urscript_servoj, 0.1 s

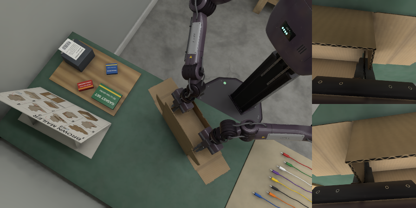R joints 42 26 -81 81 -31 -53 106, 515 -63 820, 47 1 -88, -2 100 0, 3. L joints 1 25 -35 95 2 -57 43, 504 164 837, 53 4 -85, -7 100 0, 2. Torso joints 859. Base. Camera 776 180 1974, -16 -25 -95, -89 46 3
servoj([0.7308, 0.4615, -1.4080, 1.4199, -0.5327, -0.9203, 1.8459]) # right
rq_move(249) # right
servoj([0.0201, 0.4426, -0.6025, 1.6600, 0.0357, -1.0001, 0.7573]) # left
rq_move(250) # left
set_torso([0.859])
set_base([0.000, 0.000, 0.0000])

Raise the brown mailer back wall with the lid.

servoj([0.7314, 0.4601, -1.4294, 1.4132, -0.5011, -0.9204, 1.8385]) # right
rq_move(255) # right
servoj([0.0210, 0.4464, -0.6137, 1.6479, 0.0452, -0.9732, 0.7550]) # left
rq_move(222) # left
set_base([0.000, 0.000, 0.0002])
